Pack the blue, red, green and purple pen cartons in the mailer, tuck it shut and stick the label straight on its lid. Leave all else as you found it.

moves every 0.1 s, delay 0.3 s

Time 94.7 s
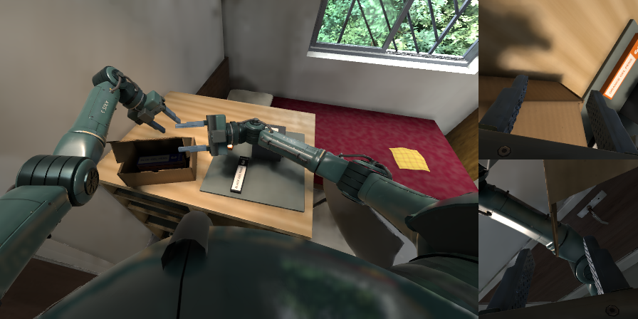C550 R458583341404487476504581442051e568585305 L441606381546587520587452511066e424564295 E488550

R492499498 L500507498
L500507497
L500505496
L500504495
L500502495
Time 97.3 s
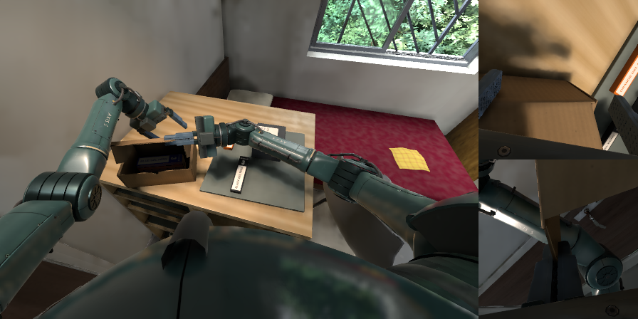C550 R451583338404489475505584446002e564584306 L441611377546587520587452511110e423571291 E488550

R500510496520500502500
R500510497520500502500
R500509498520500502500
R500509499520500502500
R500509500520500502500
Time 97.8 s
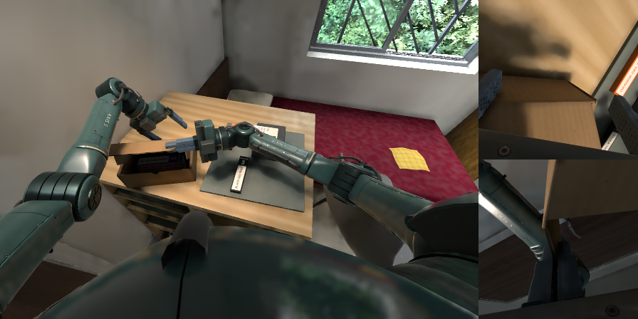C550 R451588336404495472502597475002e563586305 L441611377545587520587452511110e423571291 E488550

R500510500520500502500
R499510501520500502500
R499509502519501502500
R499509502519501502500
R499508503520501502500
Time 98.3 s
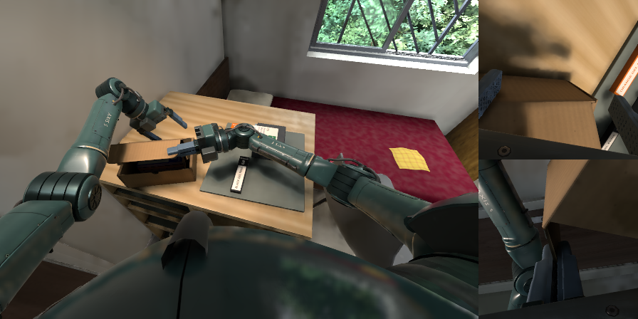C550 R452592335404501471499600506002e563587305 L441611377545587520587452511110e423571291 E488550

R499508504520501502500
R499508505520501502500
R499507505519501502500
R499507505519501501500
R499507506519501501500
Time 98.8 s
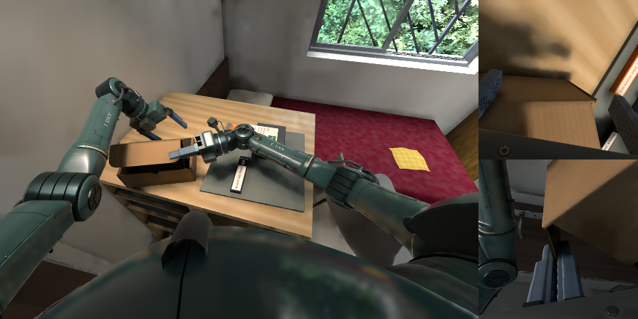C550 R451597336404509473496590544002e562588304 L441611377545587520587452510110e423571291 E488550

R499507506519501502500
R500505506516501501500
R500504505513501501500
R500503504510501501500
R500503503508501500500
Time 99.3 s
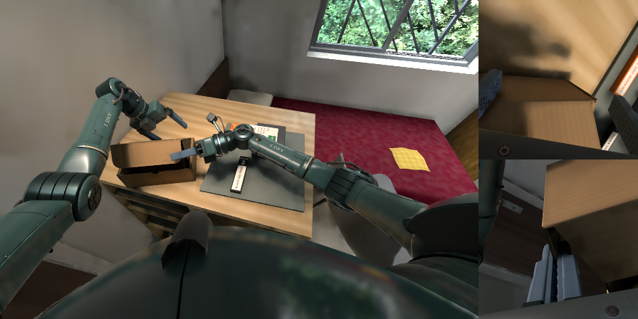C550 R451601339404514477494570571002e562588303 L441611377545587520587452510110e423571291 E488550

R500502503507501500500
R500501503506501500500
R500499502501501500500
R500497499494501499500
R500495497487501498500
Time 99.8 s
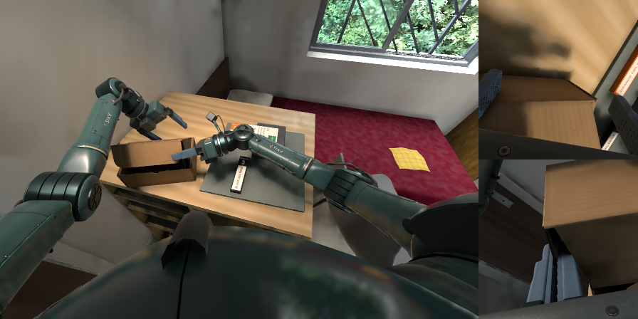C550 R451602340404516479493559580002e561589303 L441611377546587520587452510110e423571291 E488550

R500494495483501498500
R500494495482500498500
R501494495481500498500
R501494495481500498500
R501494496481500498500
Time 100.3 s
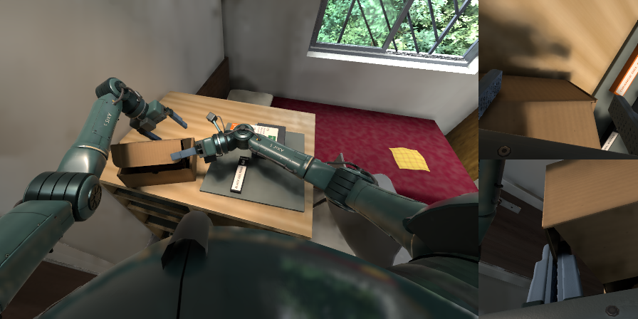C550 R451600339404514477494573568002e562588303 L441611377546587520587452510110e423571291 E488550

R500494496482500498500
R500494497483500498500
R500495498487500498500
R500497498491500499500
R500498499495500500500
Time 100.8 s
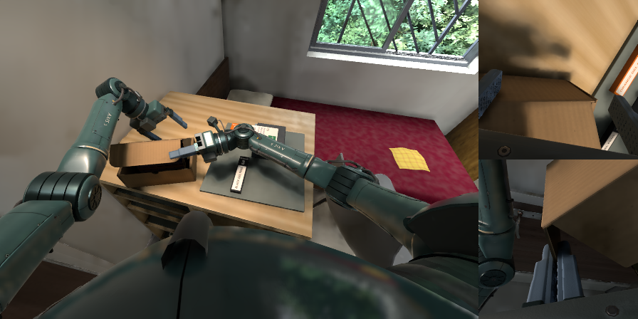C550 R451597336404508473496592540002e562588304 L441611377546587520587452510110e423571291 E488550

hold
R500500500499500500500
hold
hold
R500500500500501500540
R500500500500501500540
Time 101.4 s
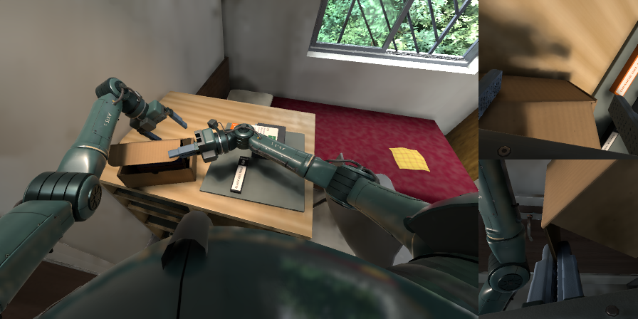C550 R451595336404506472497596528002e563587304 L441611377545587520587452511110e423571291 E488550

R500500500500500500540
R500500500500500500532
hold
hold
hold
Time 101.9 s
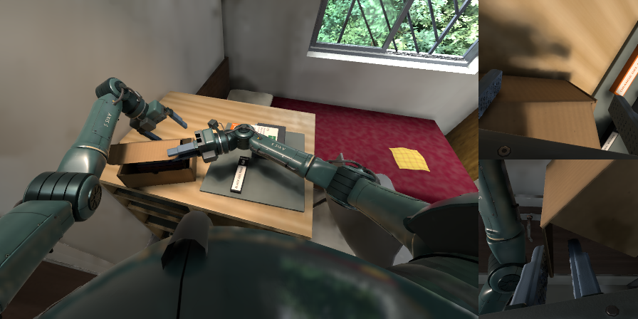C550 R452595336404506472498596528021e563587304 L441611377545587520587452511110e423571291 E488550

hold
R501498500
R501495500
R504492501
R508493501
R514495504
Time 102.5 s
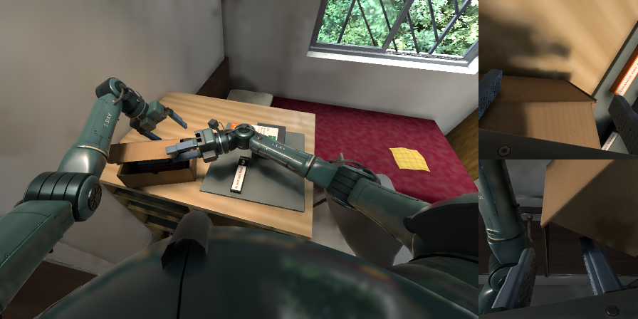C550 R452595336404506473498596528044e563587304 L441611377546587520587452511110e423571291 E488550

R520497506
R522498507
R519499506
R512500504
R505500501
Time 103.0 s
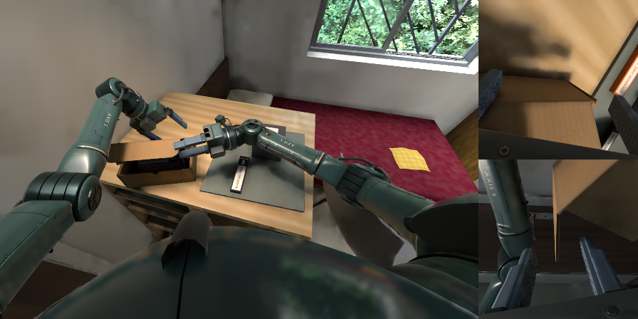C550 R457592337404506473498596529044e568586304 L441611377546587520587452511110e423571291 E488550

hold
hold
hold
R500499500503499499505
R500497500506499498500
R501493499510498497500
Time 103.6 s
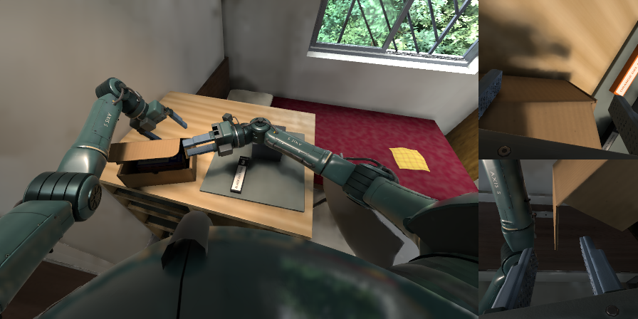C550 R463592339404506473498596528044e572586303 L441611377546587520587452511110e423571291 E488550

R502491499513498496500
R502490499516498495500
R502490499518498495500
R502489498519497494500
R502489498519497494500
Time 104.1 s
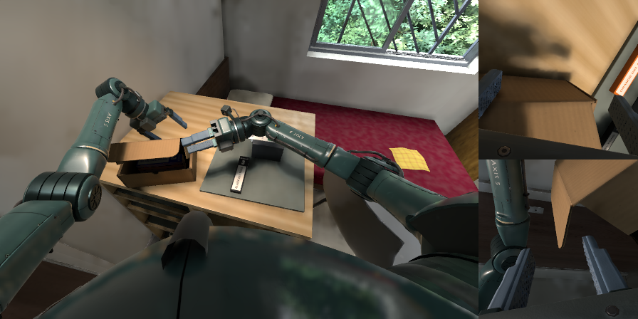C550 R463589338405515472502590543049e573582306 L441611377546587520587452511110e423571291 E488550

R502488499519497494500
R502489500518497494500
R502489500518497495500
R501489499518497495500
R498490500519497494500
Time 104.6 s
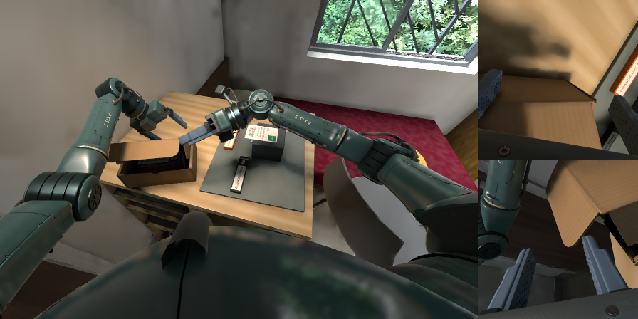C550 R464583338409535476508569572049e577573311 L441611377546587520587452511110e423571291 E488550

R494492501519497494500
R489496500519497494500
R485499500518498495500
R483499501518498495500
R482499501518497494500
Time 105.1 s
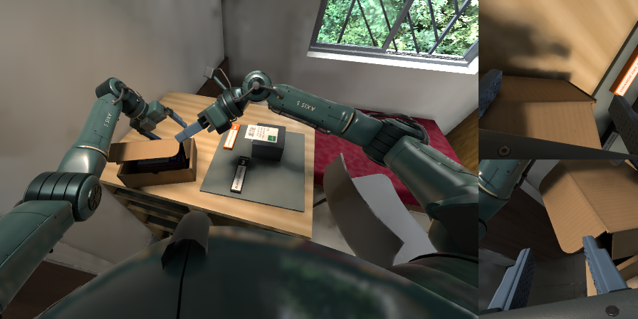C550 R463578338415551486509540591049e578564315 L441611377546587520587452511110e423571291 E488550

R482500502519497494500
R482500502519498494500
R483499501519498495500
R482498501519497494500
R482499502518497494500
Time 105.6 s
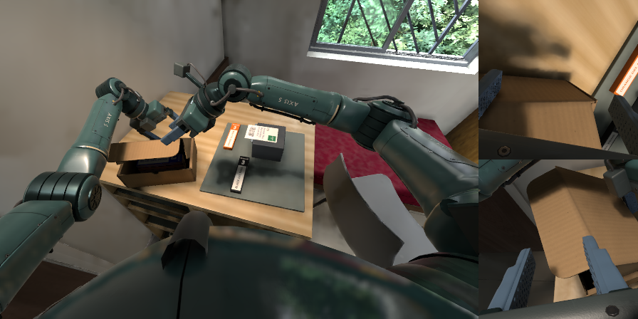C550 R454578339422562502507507599049e570557320 L441611377546587520587452511110e423571291 E488550

R481500502518497494500
R480503502519498495500
R477506501519498495500
R473511500518497494500
R472513500517497495500
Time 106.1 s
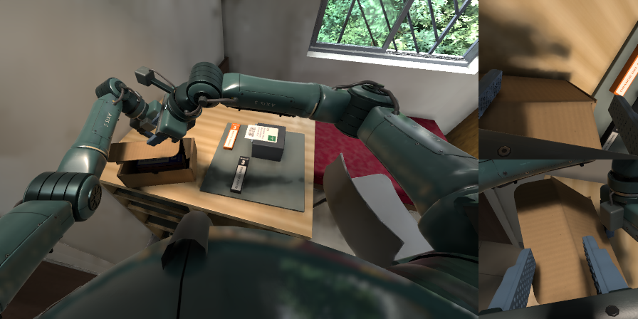C550 R444577340428567520501473596049e559551323 L441611377546587520587452511110e423571291 E488550

R476514500515498496500
R483514499511499497500
R491516499506500498500
R497518499
R500520500
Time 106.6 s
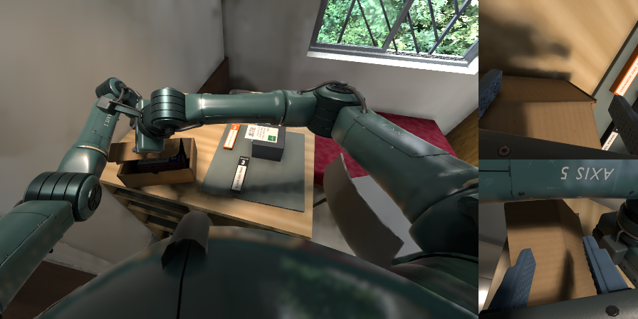C550 R431583340433565537493445584049e544550323 L441611377546587520587452511110e423571291 E488550

R500520502
R500520504
R500519507
R500518511
R499517513
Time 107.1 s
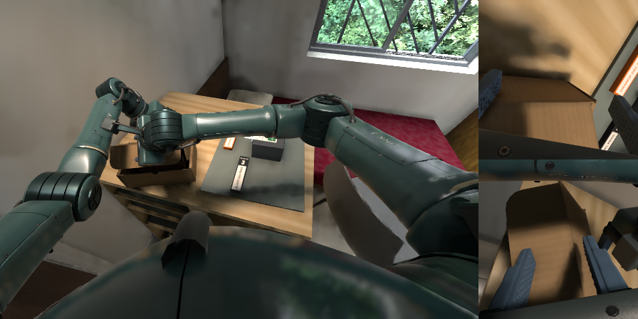C550 R430593340434564539493443582050e541555321 L441611377546587520587452511110e423571291 E488550

R499517511e498502499
R500518506e499505498
R501518501
R501517498
R501511499
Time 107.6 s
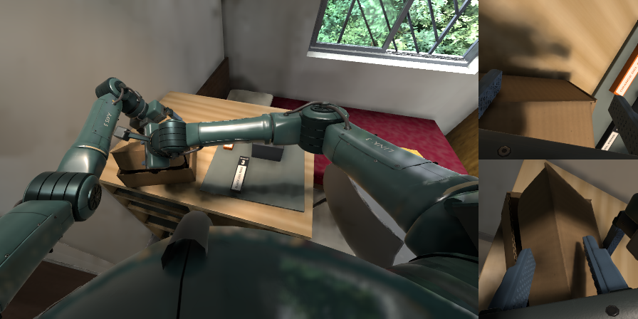C550 R429601344434564538493443582050e541558320 L441611377545587520587452510110e423571292 E488550

hold
hold
hold
R500502500497502501500
R499502498494505503500
R498502497491509505500
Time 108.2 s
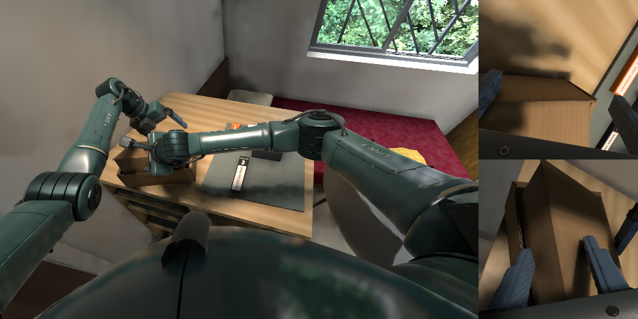C550 R429606343434564539493443582051e541562319 L441611377545587520587452510110e423571292 E488550

R498501496489511506500
R497500496488512507500
R497499496486513507500
R497500495486513507500
R498500496490509505500
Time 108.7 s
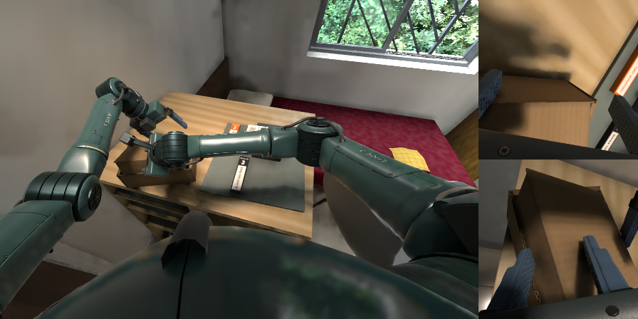C550 R429607342434564539508454588050e540565317 L441611377545587520587452511110e423571291 E488550

hold
hold
R500500500500500500500
hold
hold
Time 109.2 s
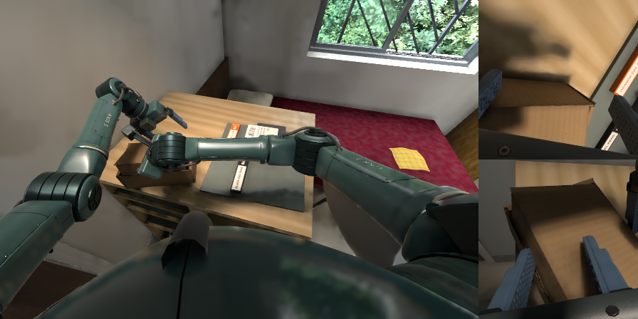C550 R428607341434564540524468592050e539570315 L441611377546587520587452511110e423571291 E488550

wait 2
R499501499496503502500 L500499500
R498501498492507504500 L500497501
R497502498490509505500 L500493502
R497503497489509506500 L500489502
R497505498488510507500 L500485503
R497508498488511507500 L499482504
R498511499490510505500 L499483503
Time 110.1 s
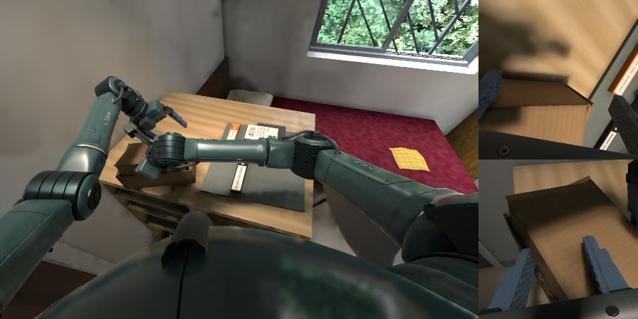C550 R427607341434564540533478592050e539572314 L441610378546587520587452511110e423571292 E488550

R499514499492507504500 L500486503
R499514500495504502500 L500492502
R500512500
R500508500
hold
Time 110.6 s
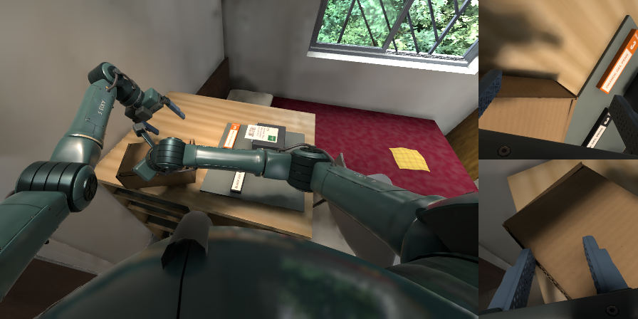C550 R426610340434564539549498587050e537579309 L441602379545587520587452511110e423566294 E488550

hold
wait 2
R501496500 L500501500500500500460
R502485501 L500501500500500500460
R504469506 L499500500500500500460
R510461510499499499500 L499499500500500500460
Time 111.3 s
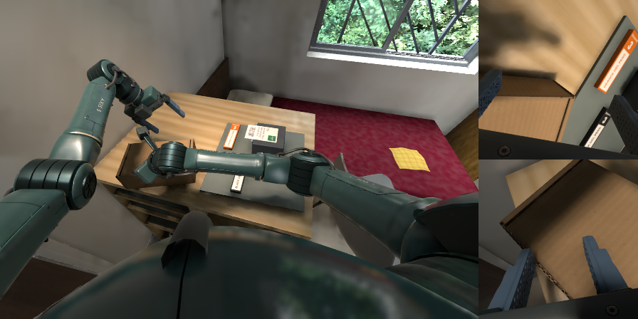C550 R426613340433563539550500586049e537580309 L441601379545587520587452511110e423566294 E488550

R518461518498497497500 L500499500500500500460
R524464525498496496500 L501500500500500500465
R528466528498496496500
R529466528498496496500
R527467527498496496500
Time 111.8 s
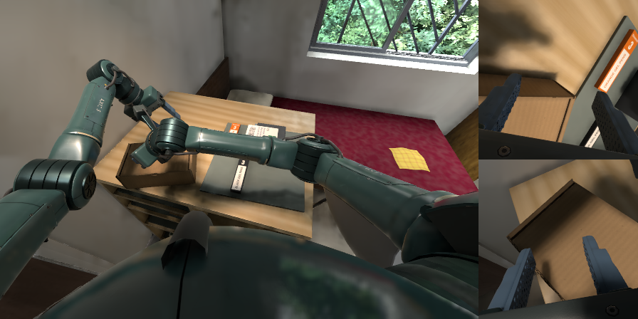C550 R431598344434566537549500587049e540573314 L441601379546587520587452511069e423566294 E488550

R527468527498496496500
R523472523499496497500
R519477520499497497500
R513484514
R508490508499499499500
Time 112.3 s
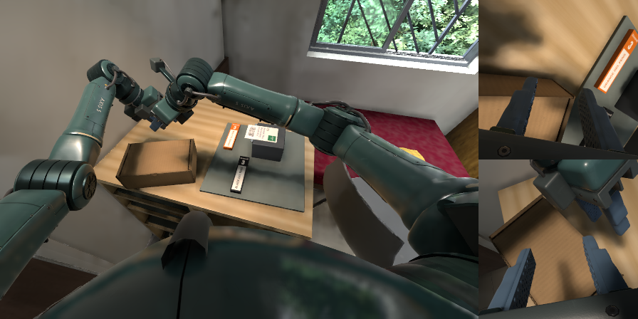C550 R444582357437571530543500590049e550559321 L441601379546587520587452511043e423566294 E488550

R504495504
L499500499
L498497494502499498500
L496494486503499495500
L494490476505498490500
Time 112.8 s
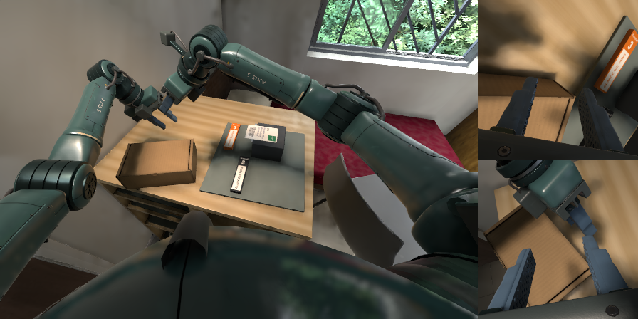C550 R452572365438574526539501592049e552554323 L441601379546587520587452511043e423566294 E488550

L491486467506497487500e488541468
L489483459507496485500
L489481456508496484500
L489481455509496483500e490534457
L493482458509496483500e491529457
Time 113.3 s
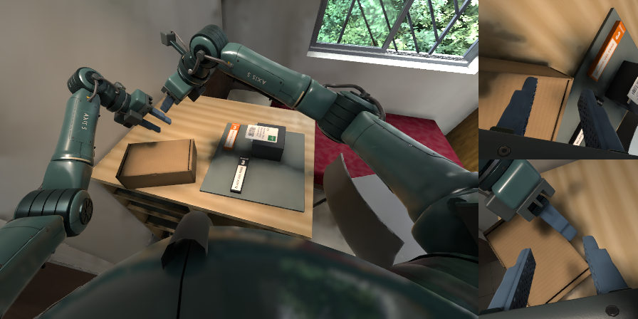C550 R452572365438574526539501592049e552554323 L439597370555579527580441510043e417579284 E488550

L504486465509496483500
L516491474508497483500
L532499490507497484500
L544507504506497487500
L549514515505498491500e539513495
